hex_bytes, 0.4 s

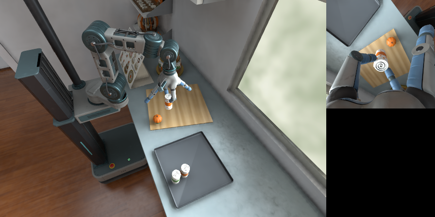R 19 621 583, 0 100 -1, -36 0 93, 39, tips 0 -28 157, 121 0 141, 0 30 157, -118 0 143. Base. Camera 1683, -1 78 63, 100 2 0

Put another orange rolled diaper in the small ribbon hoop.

5D6C4079F7FF7FB543C5F800800800800800800800800800800800800800800800
